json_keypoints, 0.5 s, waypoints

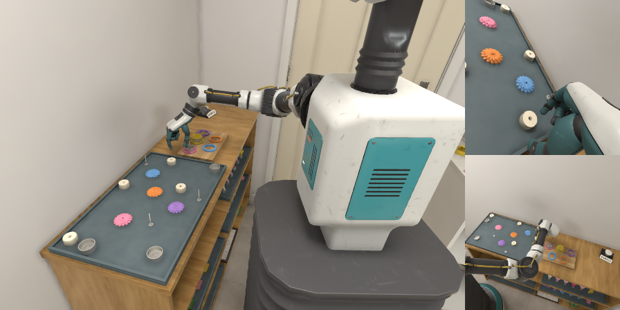R 434 -561 94, 1 6 -100, 90 43 4, 27, tips 15 18 124, 15 76 125, 6 44 75, -10 40 66, -21 39 59. Base. Camera 234 415 650, -3 -85 -52, -100 1 4
{"arm": {"points": [432.7, -568.5, 213.9, 413.3, -570.9, 93.3, 455.6, -550.7, 95.2], "thumb": [14.6, 17.7, 124.0], "index": [15.0, 75.7, 125.4], "middle": [6.4, 43.6, 74.5], "ring": [-9.7, 40.2, 66.0], "little": [-21.2, 39.1, 59.4]}, "base": [0.0, 0.0, 0.000]}

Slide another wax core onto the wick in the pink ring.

{"arm": {"points": [463.5, -553.9, 210.7, 442.0, -551.4, 90.3, 487.3, -539.1, 91.6], "thumb": [14.7, 17.6, 124.0], "index": [14.9, 75.7, 125.4], "middle": [6.3, 43.5, 74.5], "ring": [-9.8, 40.3, 65.4], "little": [-21.0, 39.1, 59.4]}}
